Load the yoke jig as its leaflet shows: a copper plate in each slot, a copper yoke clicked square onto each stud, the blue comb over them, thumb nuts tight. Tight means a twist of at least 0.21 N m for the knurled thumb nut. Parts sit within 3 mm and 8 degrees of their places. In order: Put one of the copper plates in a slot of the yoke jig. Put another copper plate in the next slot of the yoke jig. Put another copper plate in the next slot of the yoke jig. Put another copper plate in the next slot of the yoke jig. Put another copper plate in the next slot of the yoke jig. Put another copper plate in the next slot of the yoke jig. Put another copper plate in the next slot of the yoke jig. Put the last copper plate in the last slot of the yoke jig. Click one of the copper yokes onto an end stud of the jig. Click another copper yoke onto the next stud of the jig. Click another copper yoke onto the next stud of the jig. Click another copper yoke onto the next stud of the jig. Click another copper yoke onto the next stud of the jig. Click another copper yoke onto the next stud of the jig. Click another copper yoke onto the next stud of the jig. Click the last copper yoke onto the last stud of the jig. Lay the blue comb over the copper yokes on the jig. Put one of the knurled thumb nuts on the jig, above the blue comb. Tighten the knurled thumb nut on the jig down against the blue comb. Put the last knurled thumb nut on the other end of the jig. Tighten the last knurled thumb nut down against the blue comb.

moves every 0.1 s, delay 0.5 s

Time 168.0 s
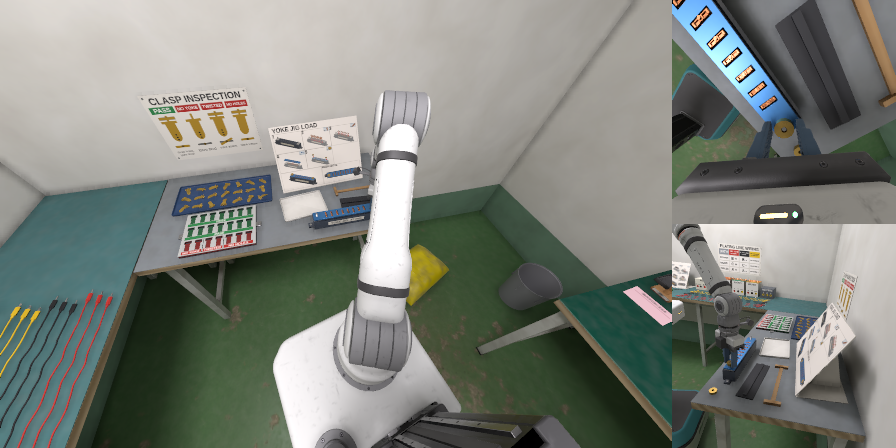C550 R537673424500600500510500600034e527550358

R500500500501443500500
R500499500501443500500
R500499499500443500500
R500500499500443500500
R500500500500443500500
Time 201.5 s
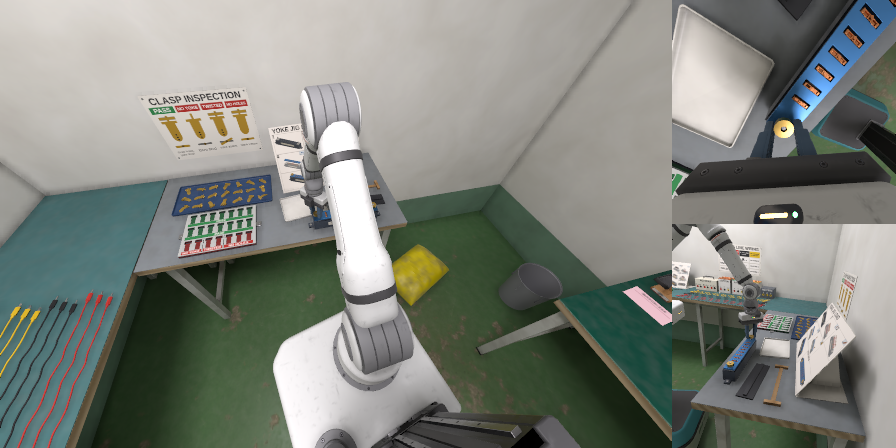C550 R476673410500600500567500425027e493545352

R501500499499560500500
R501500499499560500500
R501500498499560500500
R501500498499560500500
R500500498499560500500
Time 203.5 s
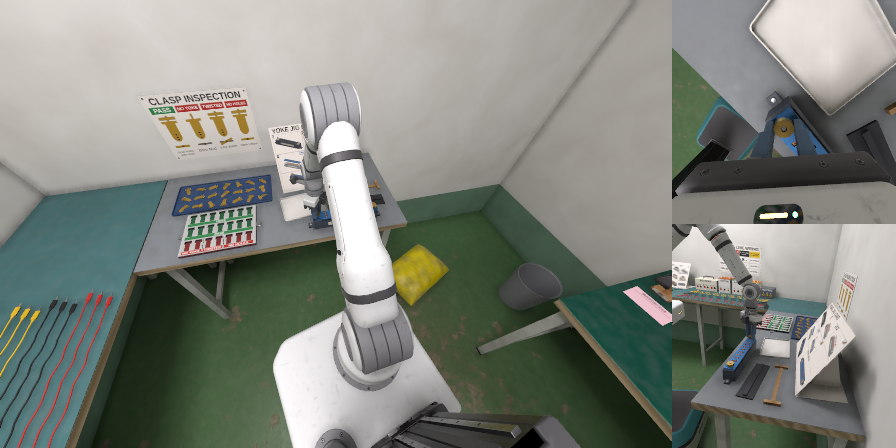C550 R476674410500600500555500583027e493545352

R500500500
R501499500500495500500
R501499500500476500500
R500500500500455501500
R500500500500445501500
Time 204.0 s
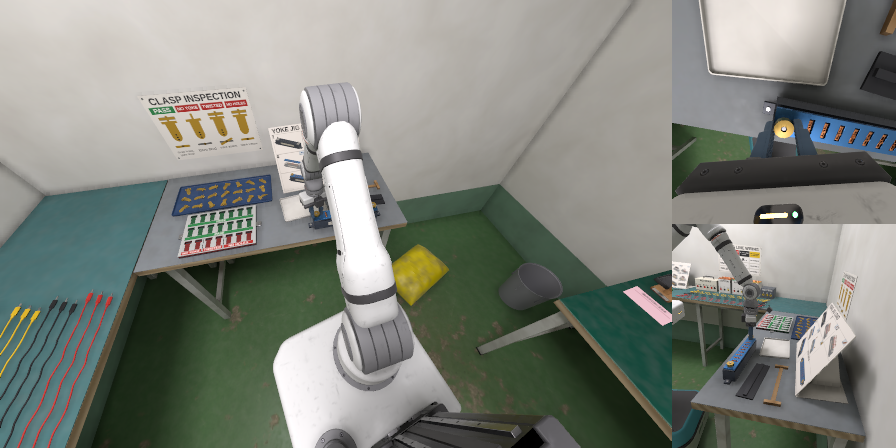C550 R476674410500600500587500549036e493545352

R500500499500443500500
R500500499500443500500
R500500500500443500500
R500500500500443501500
R500500500500443501500
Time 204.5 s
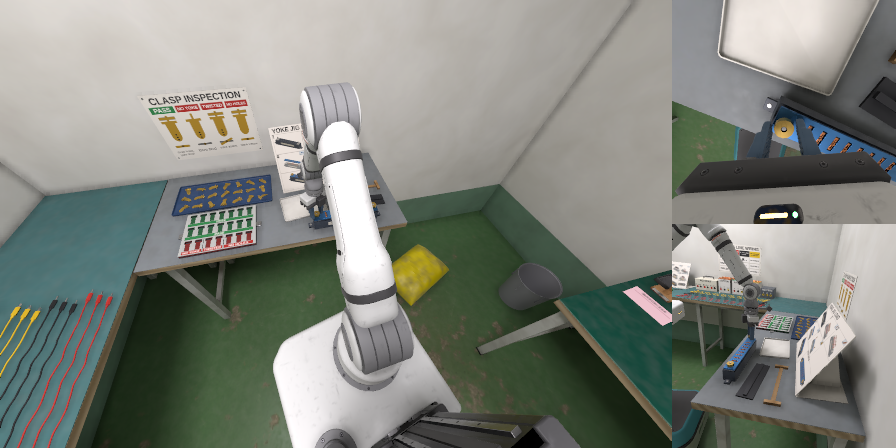C550 R476674410500600500557500582034e494545352

R500499500500444500500
R500499500500444500500
R500500500500443500500
R500500500500443501500
R500500500500443501500
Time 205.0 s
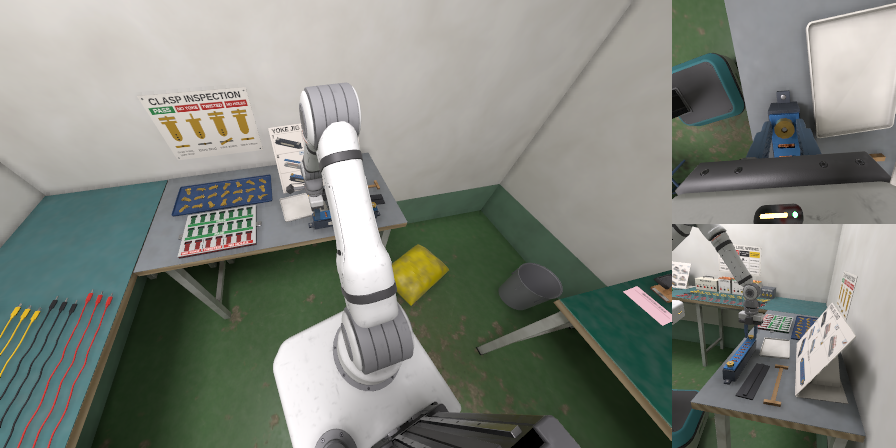C550 R476674410500600500457500590034e494545352

R500500500500443500500
R500500500500443500500
R500500499500443500500
R501499499500443500500
R500499500500443501500
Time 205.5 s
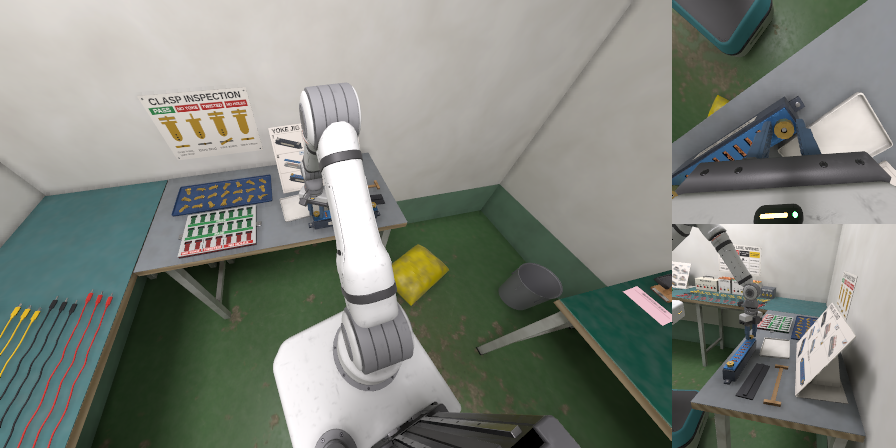C550 R476674410500600500400500507034e494545352

R500500500500443501500
R500500500501443500500
R500500500501444500500
R500500500500444500500
R500500500500443500500
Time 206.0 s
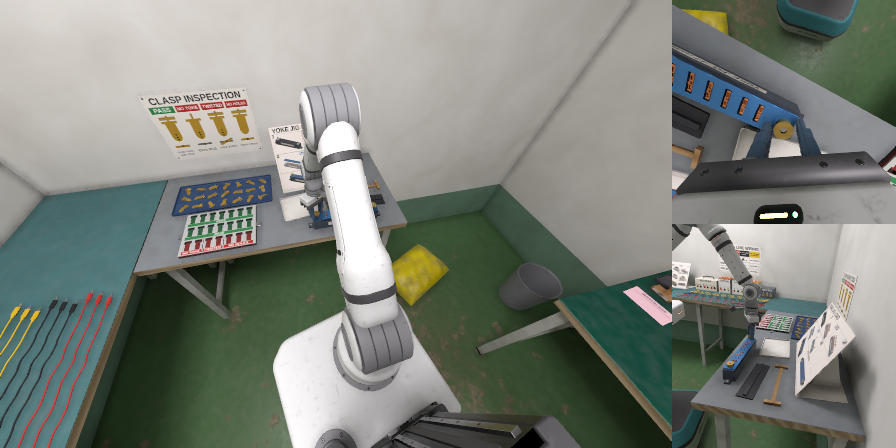C550 R476674410500600500445500416034e494545352

R500499500500443501500
R500499499500443501500
R501500500500447500493
R500500500500466500500
hold
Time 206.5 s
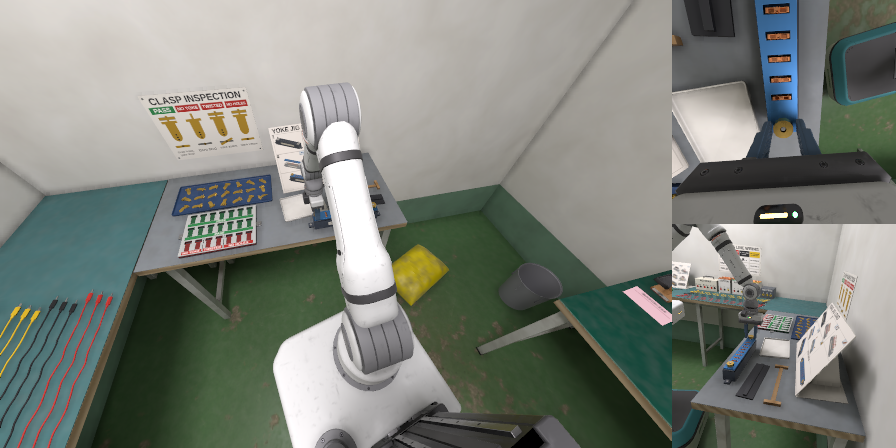C550 R476674410500600500546500411034e493545352

R500500499500499500493
hold
R500500500500500500493
R500500500500500500504
hold
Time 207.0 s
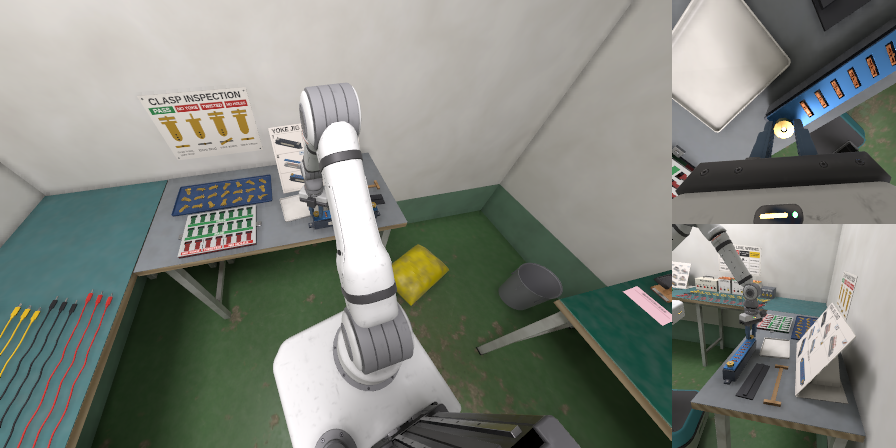C550 R476674410500600500596500474028e494545352

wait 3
R500500500500525500500
R500500499500550500500
R500500499500559500500
R500500499500559499500
R500500499500560499500
R500500499500560500500
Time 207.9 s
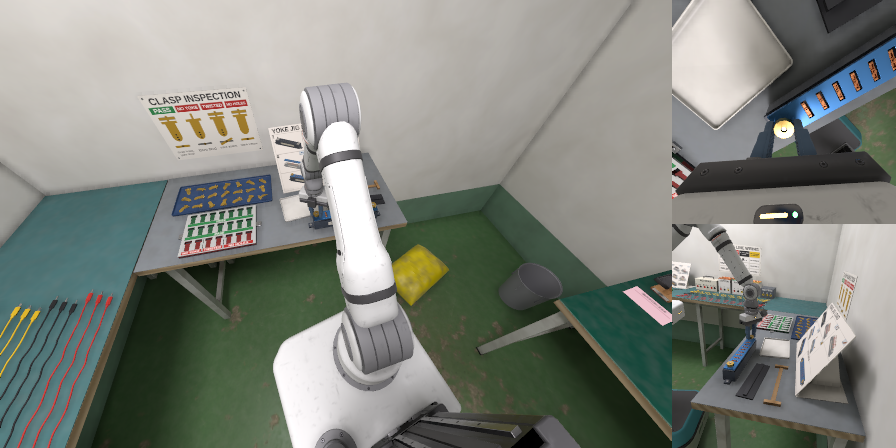C550 R476674410500600500592500461027e493545352

R500500499499560500500
R501500499499560500500
R501500499500560500500
R500500499499560500500
R500500499499560500500
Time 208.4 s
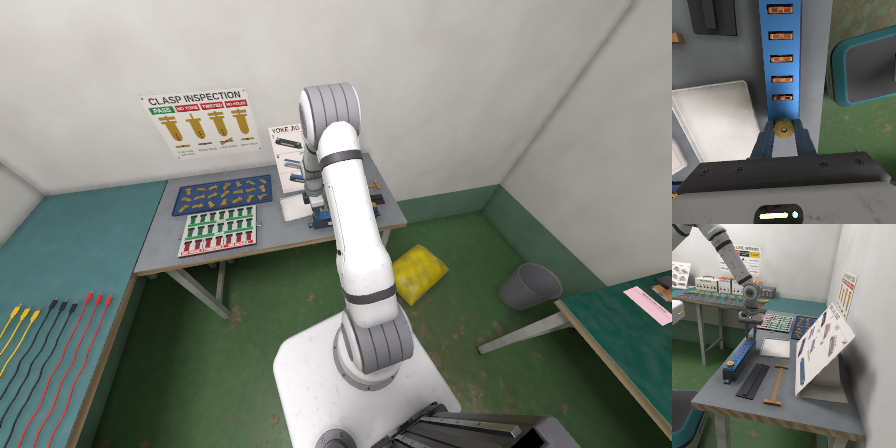C550 R476674410500600500506500400027e493545351

R500500499499560499500
R500500499499560500500
R500500499500560500500
R500500499500560500500
R500500499499560500500
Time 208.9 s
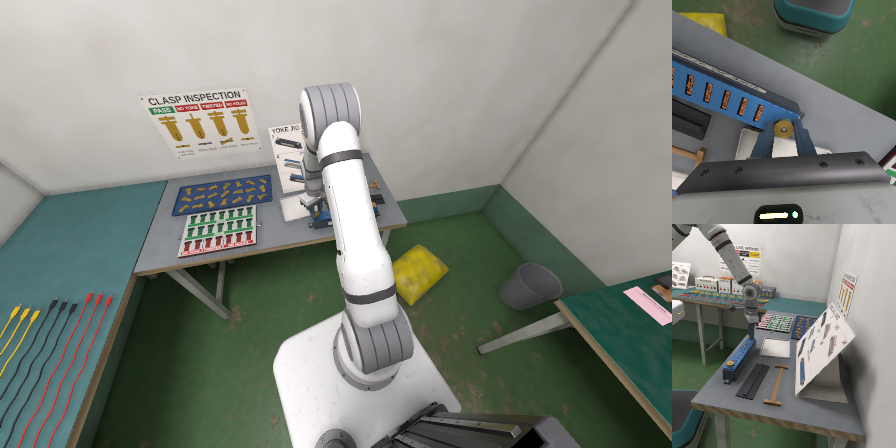C550 R476674410500600501413500451027e493545352

R500500499499560500500
R500500499500560500500
R500500499500560499500
R500500499499560500500
R500500499499560500500
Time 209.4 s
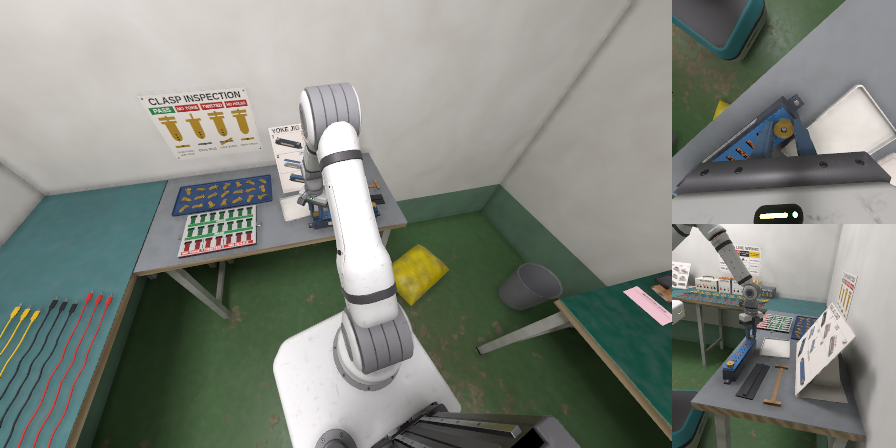C550 R476674410500600500417500556027e493545352

R500500499500560500500
R500500499500560499500
R500500499499557500500
R500500499499544500500
R500500499500528500510
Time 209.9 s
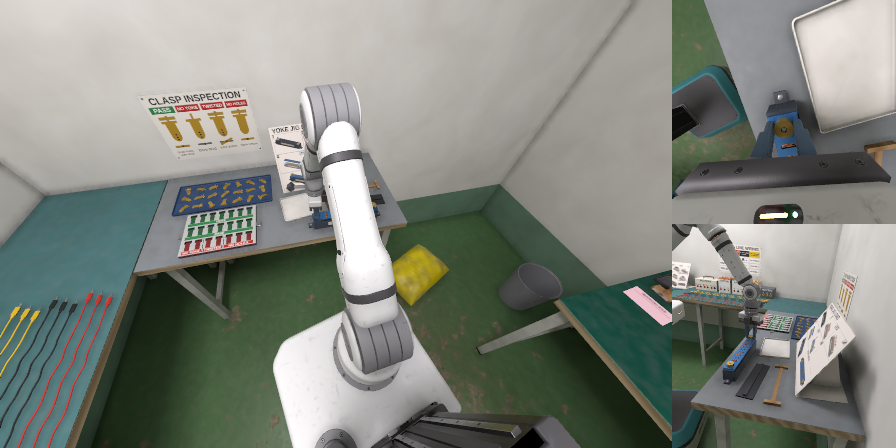C550 R476674410500600500514500599027e494545352

R500500499500514500507
hold
hold
R500499501500496500500
R500499501500476500500
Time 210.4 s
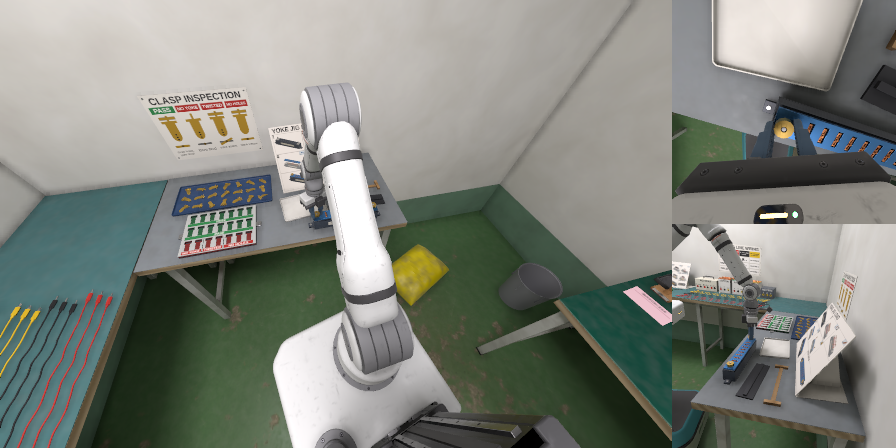C550 R476674410500600501585500553027e494545352

R500500500500455500500
R500500500500445500500
R500500500500443500500
R500500500500443500500
R500500499500443501500
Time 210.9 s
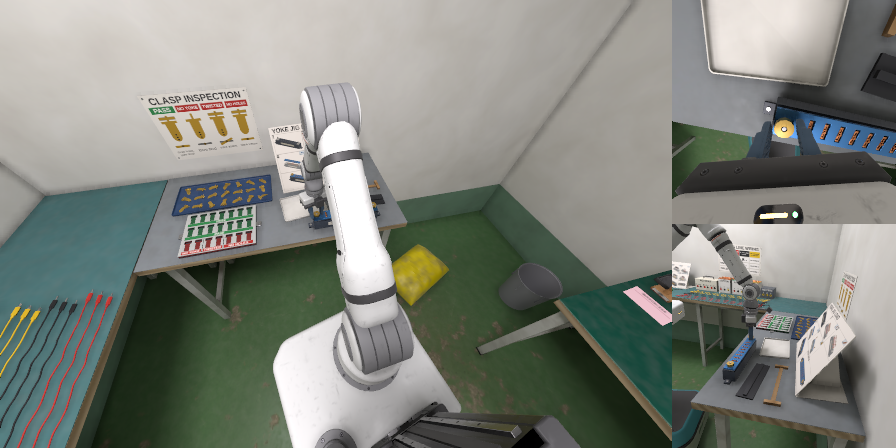C550 R476674410500600500579500561034e494545352

R500499500500443501500
R500499500500443500500
R500500500500443500500
R500500500500444500500
R500500500500444500500
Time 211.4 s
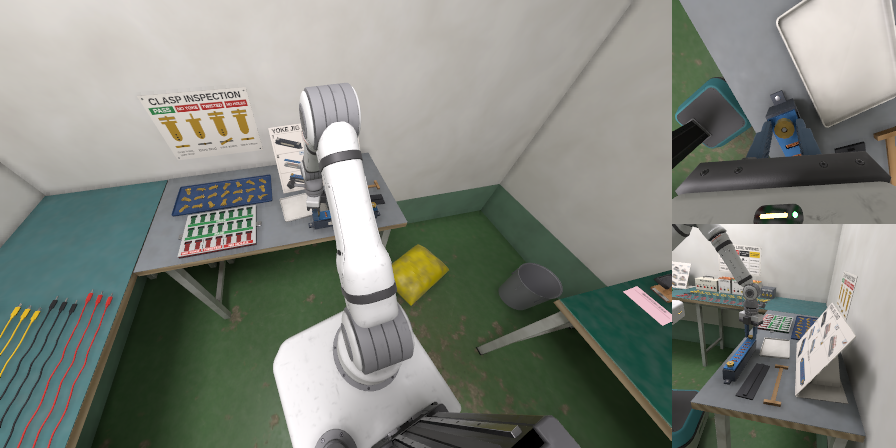C550 R476674410500600500487500599034e494545352

R500500500500443500500
R500500500500443500500
R500500500500443501500
R500499499500443501500
R501499499500443500500
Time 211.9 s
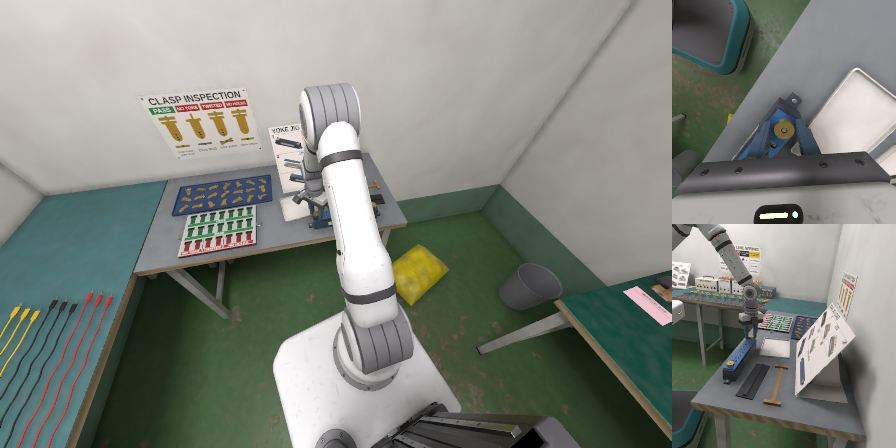C550 R476674410500600500407500538034e493545352

R500500500500443500500
R500500500500443500500
R500500500500443500500
R500500500500443500500
R500500500500443501500
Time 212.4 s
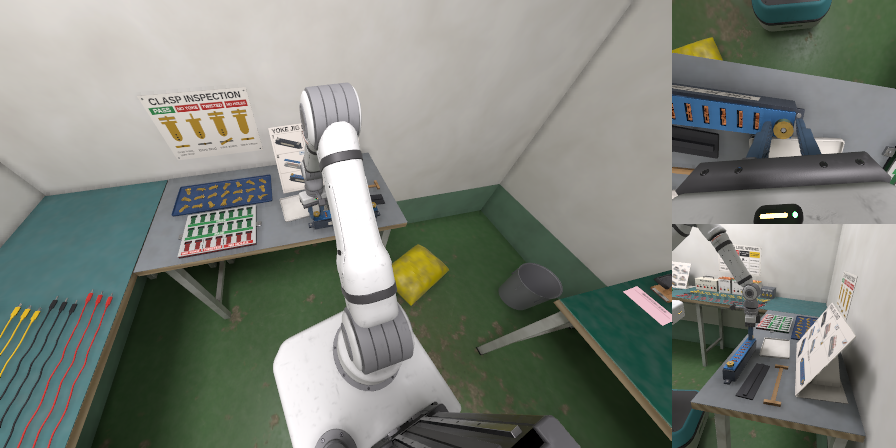C550 R476674410500600500422500438034e494545352

R500500500500444501500
R500499500501444500500
R500499500501443500500
R500500500500443500500
R501500500500447501493
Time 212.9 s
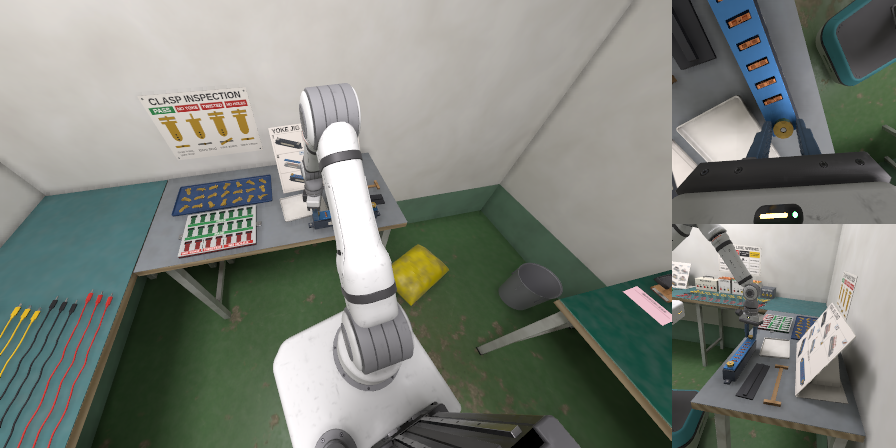C550 R476674410500600499516499401034e493545352

R500500500500466501500
hold
hold
R500500499500500500493
hold
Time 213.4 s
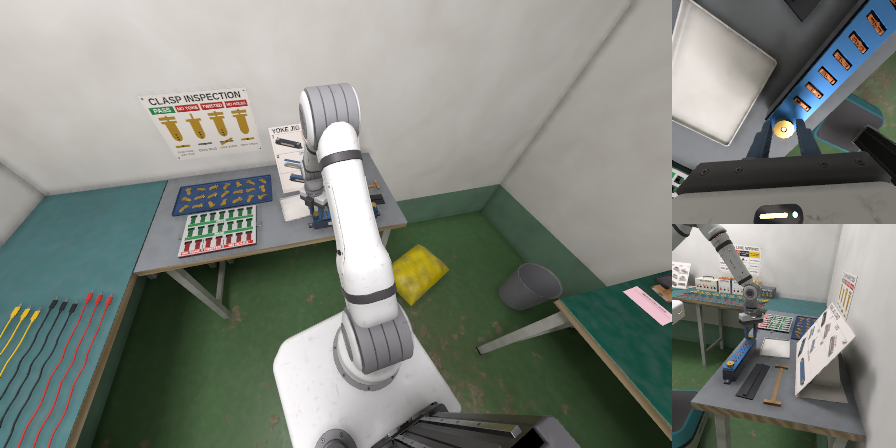C550 R476674410500600500593500463034e493545352

hold
hold
R500500499500525500500
R500500499500550499500
R500500499500559499500
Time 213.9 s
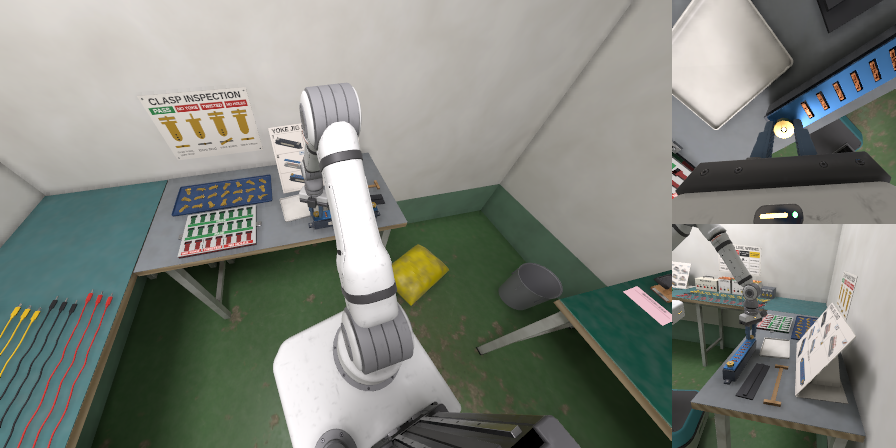C550 R476674410500600500596500474027e494545352

R500500499500560500500
R500500499499560500500
R500500499499560500500
R500500499499560500500
R500500499499560500500
R500500499499560500500
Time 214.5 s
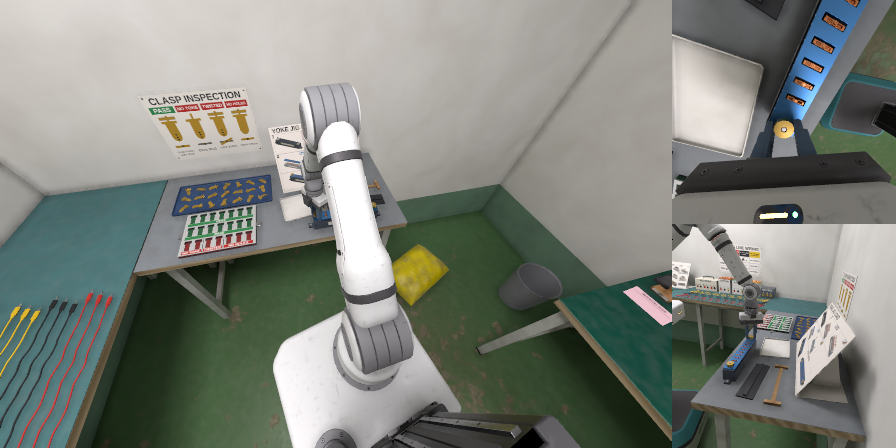C550 R476674410500600501549501413027e493545352

R500500499499560500500
R500500499499560500500
R500500499499560500500
R500500499499560500500
R500500499499560500500
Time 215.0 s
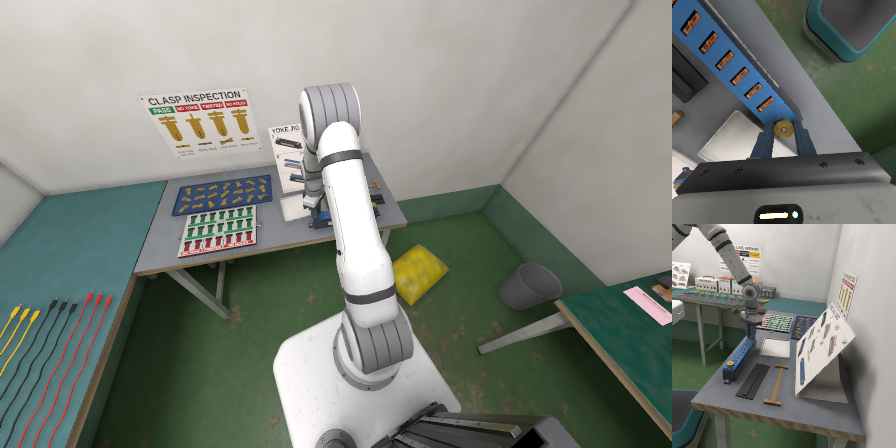C550 R476674410500600501443501418027e493545352

R500500499499560500500
R500500499500560500500
R500500499500560500500
R500500499500560500500
R500500499500560500500
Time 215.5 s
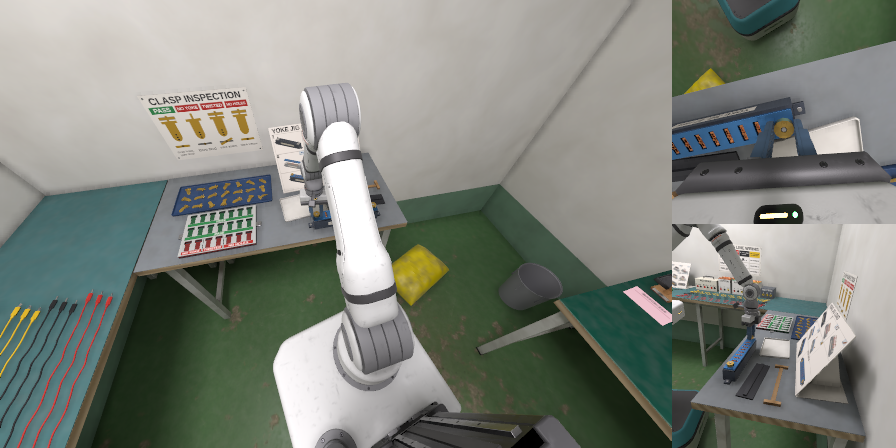C550 R476674410500600500401500514027e493545352

R500500499500560500500
R500500499500560500500
R500500499500560500500
R500500499499560500500
R500500499499558500500
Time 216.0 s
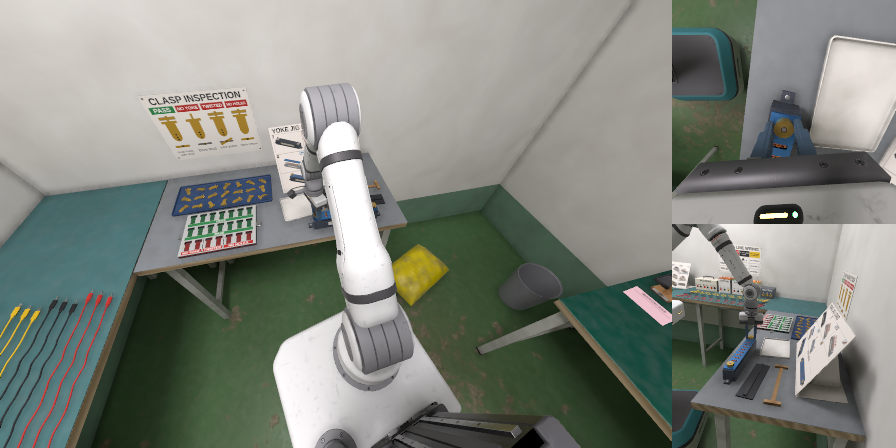C550 R476674410500600500469500595027e493545352

R500500499500545500500
R500500499500528500510
R500500499499514500507
hold
hold
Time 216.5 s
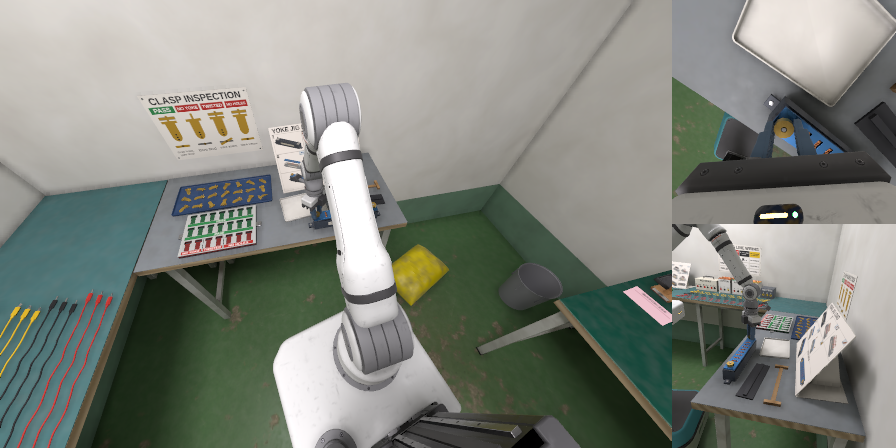C550 R476674410500600500571500571027e494545352

R500499501500496500500
R500499500501476500500
R500500500501455500500
R500500500500445500500
R500500500500443500500
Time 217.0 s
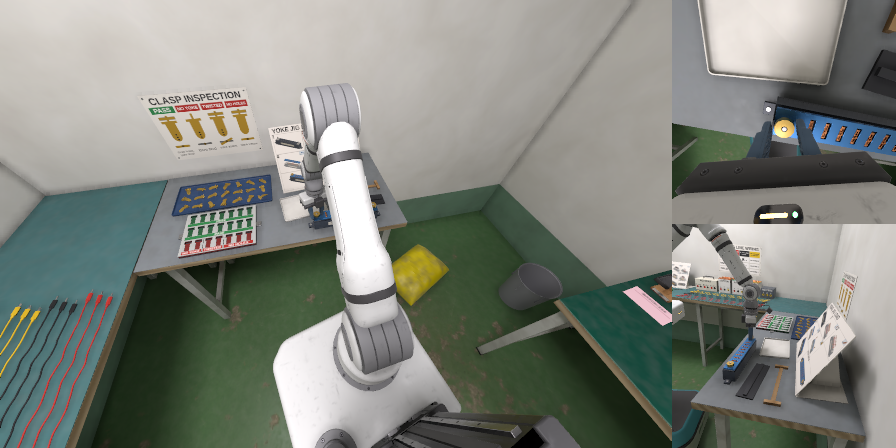C550 R476674410500600500587500549034e493545352

R500500500500443501500
R500499500500443501500
R500500500500443500500
R500500500500443500500
R500500500500443500500
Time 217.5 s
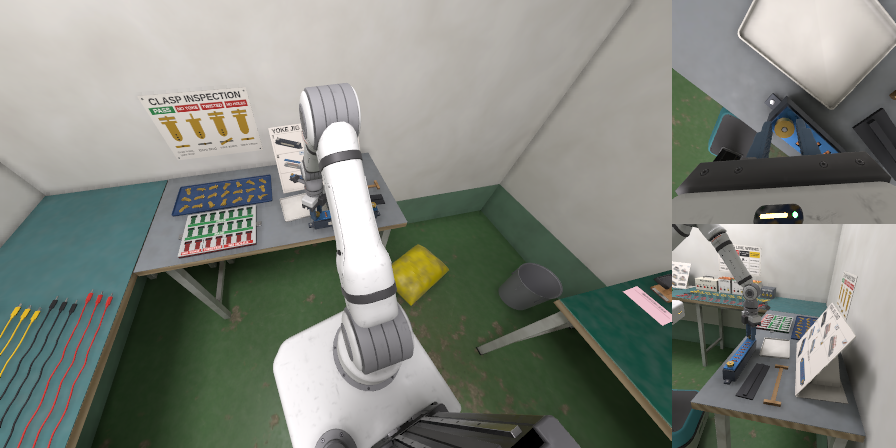C550 R476674410500600500529500596034e493545352

R500499500500443500500
R500500500500443500500
R500500500500444500500
R500500500500444501500
R500499499500443501500
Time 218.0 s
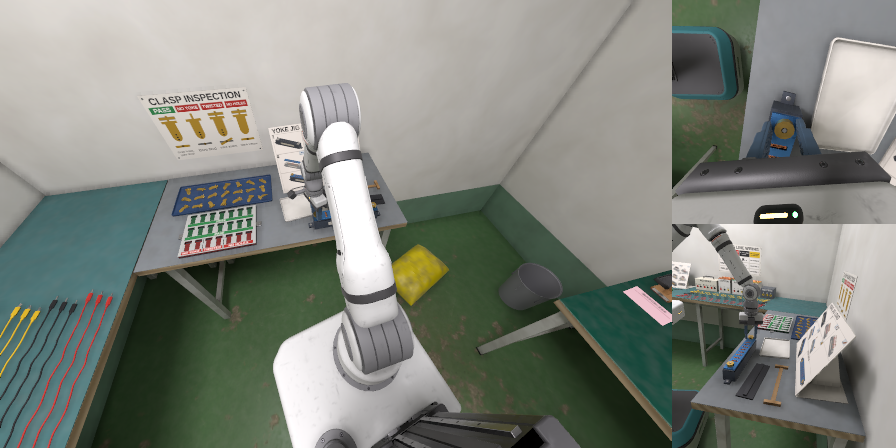C550 R476674410500600500431500572034e493545352

R501500499500443500500
R500500500500443500500
R500500500500443500500
R500500500500443500500
R500499500500443500500
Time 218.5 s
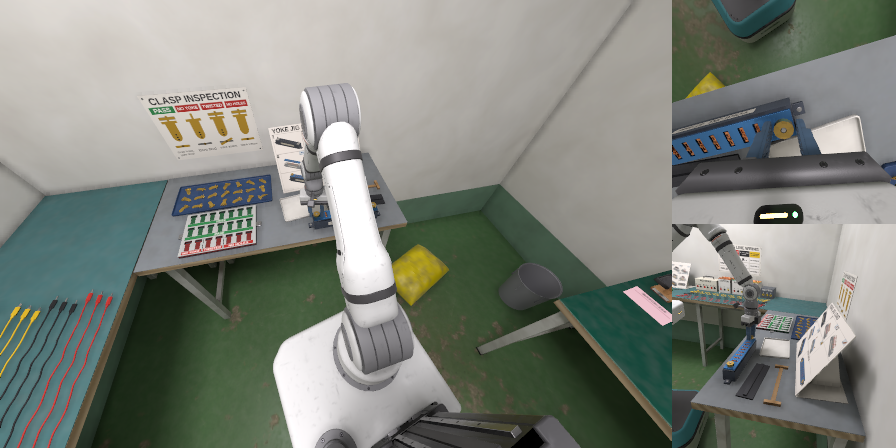C550 R476674410500600500403500475034e494545352

R500500500500443500500
R500500500500443501500
R500500499500443501500
R500499500501444501500
R500499500501443500500
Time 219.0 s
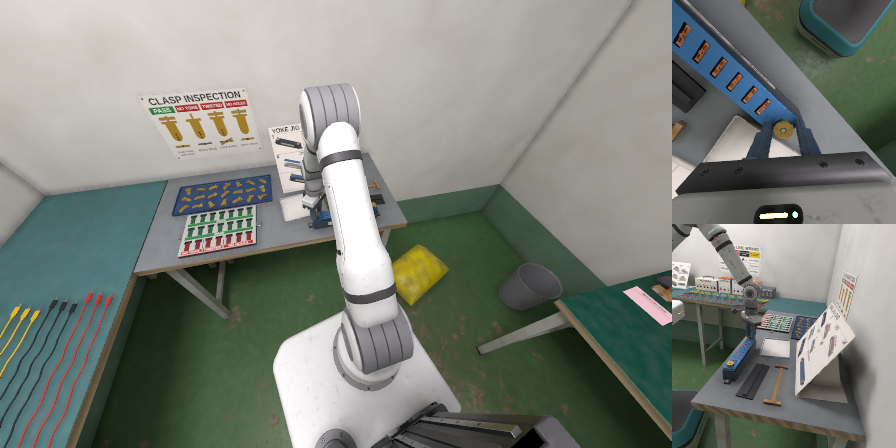C550 R476674410500600500474500403034e493545352

R500500500500443500500
R500500500500447500493
R500500500500467500500
R500500500500488500500
R500500500500498500493
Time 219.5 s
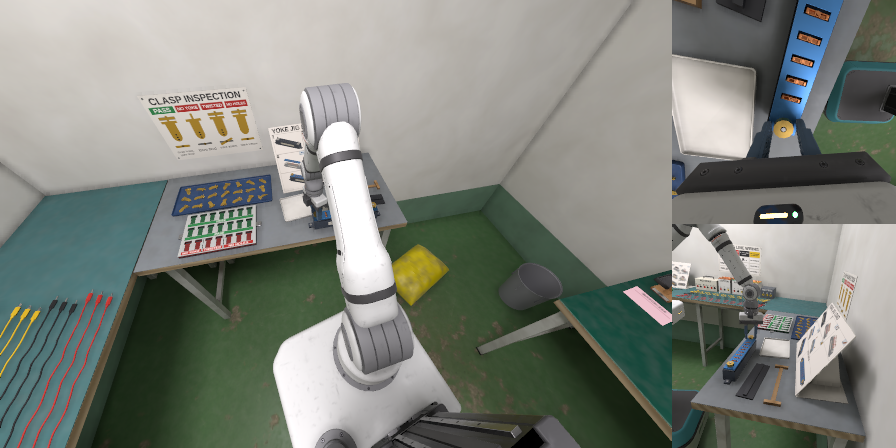C550 R476674410500600500571500430034e493545352

hold
hold
hold
hold
R500500500500525500500
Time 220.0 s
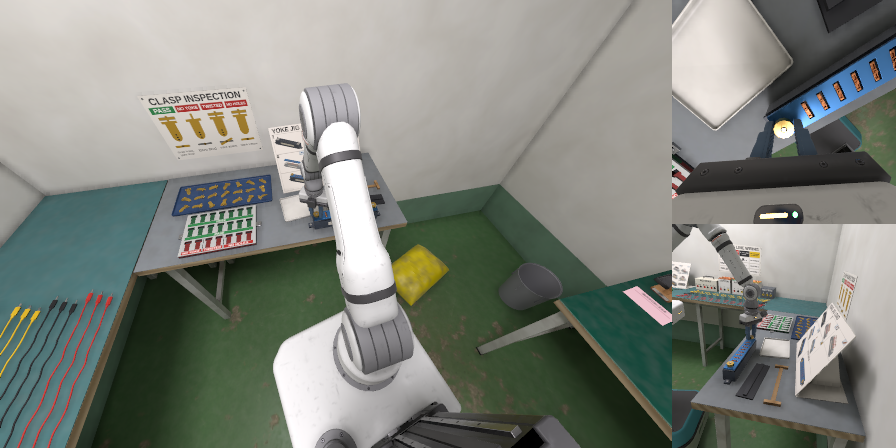C550 R476674410500600500597500474027e493545352

R500500500500550500500
R500500500500559500500
R500500500500559500500
R501500499500560500500
R501500499500560499500
R501500499500560499500
R501500499500560500500
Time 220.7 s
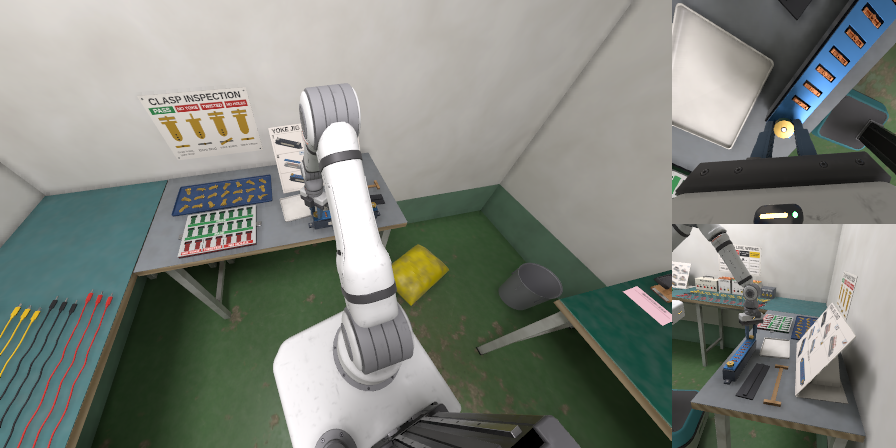C550 R476674410500600500567500425027e493545352

R501500499500560500500
R501500499499560500500
R501500499499560500500
R500500499499560500500
R500500498499560500500
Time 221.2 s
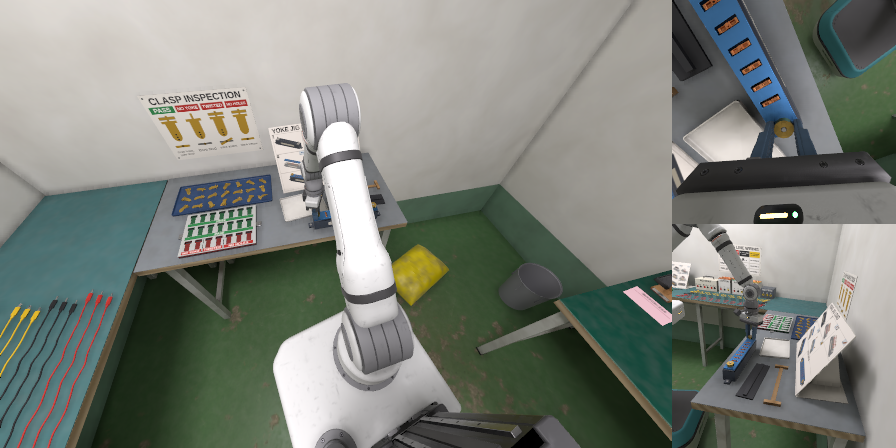C550 R476674410500600500463500407027e493545352

R500500498499560500500
R500500498499560500500
R500500498499560500500
R500500498499560500500
R500500498499560500500
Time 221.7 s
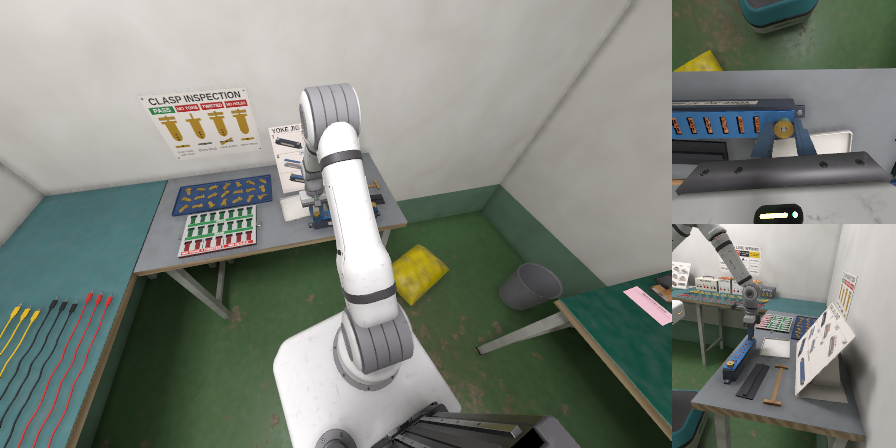C550 R476674410500600501400500493027e493545352

R500500499499560500500
R500500499499560500500
R500500499499560499500
R499500499499560499500
R499500499500560500500
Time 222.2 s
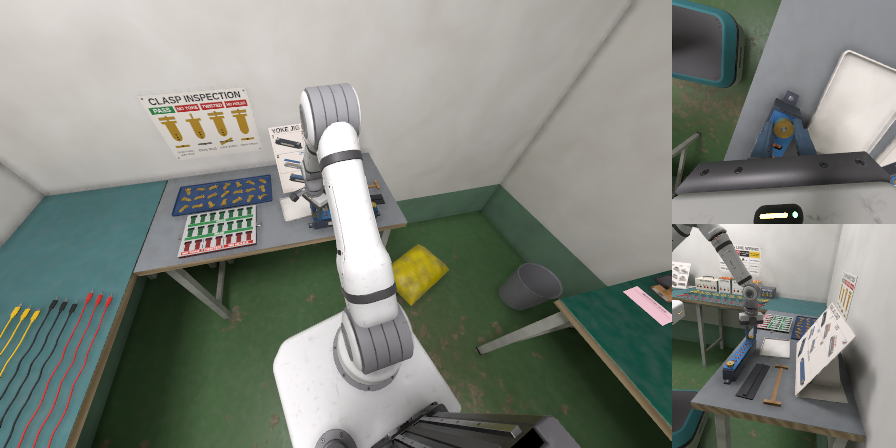C550 R476674410500600500449500586027e493545352

R499500499500557500500
R500500499500544500500
R500500499500528500510
R500500499500514500507
hold
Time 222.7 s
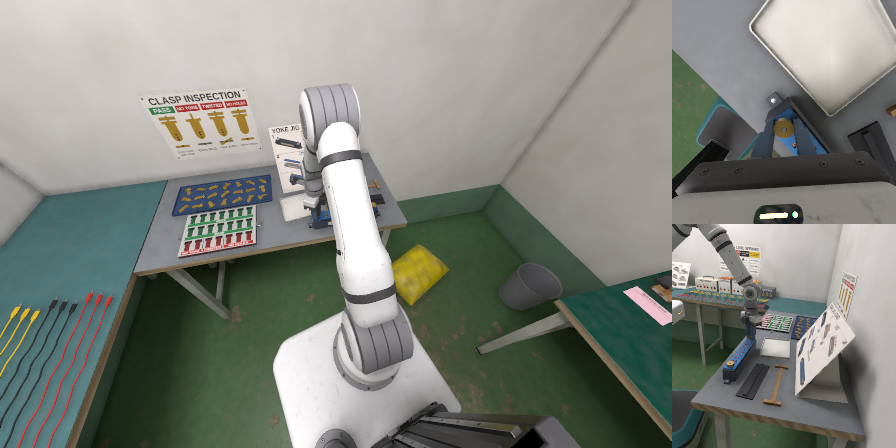C550 R476674410500600500555500583027e493545352

hold
R500499501500496500500
R500499501500476500500
R500500500500454500500
R500500499500444500500
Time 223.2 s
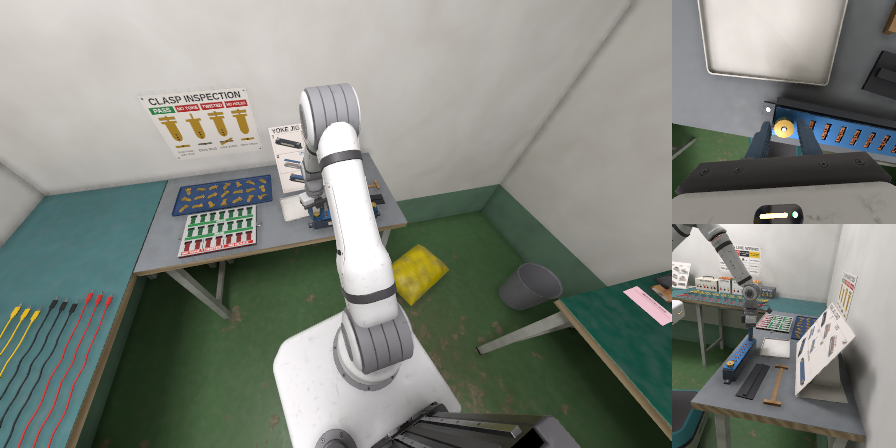C550 R476675410500600500587500549035e493545352

R500500500500443501500
R500500500500443501500
R500500500500442500500
R500499500500442500500
R500499500500442500500
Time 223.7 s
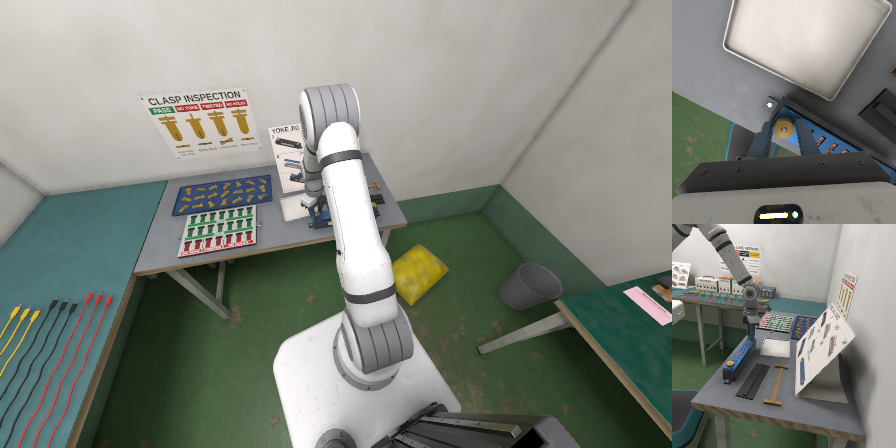C550 R476675410500600500548500588034e493545352

R500500500500443500500
R500500500500443500500
R500500500500442501500
R500500500500442501500
R500500499500443500500
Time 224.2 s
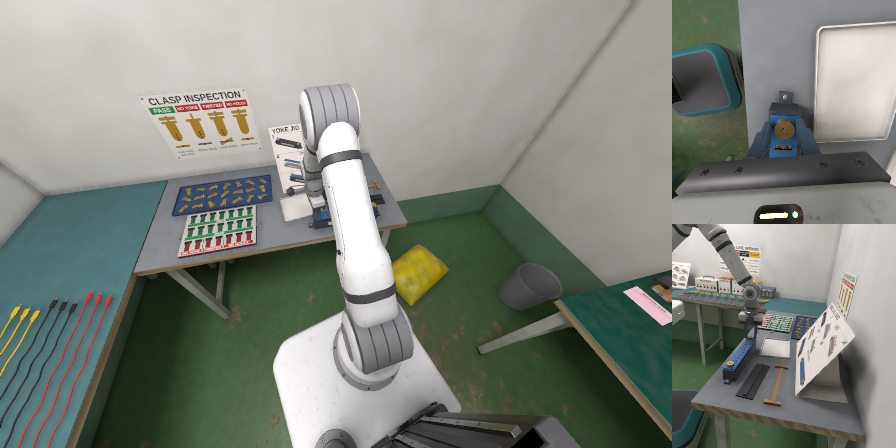C550 R476674410500600500446500584034e493545352

R500500499500443500500
R500499500500442500500
R501499500500442500500
R500500500500442500500
R500500500500443500500
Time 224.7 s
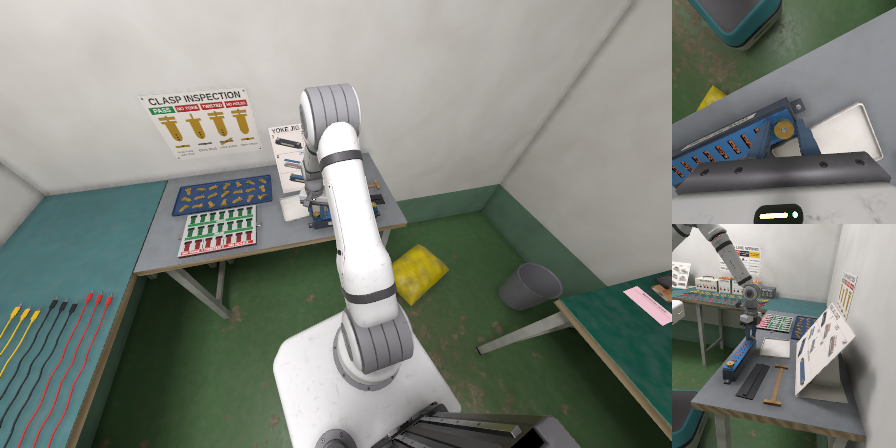C550 R476675410500600500400500493034e493545352

R500500500500443501500
R500500500500442501500
R500500500500442500500
R500500500501446500493
R500499500501466500500
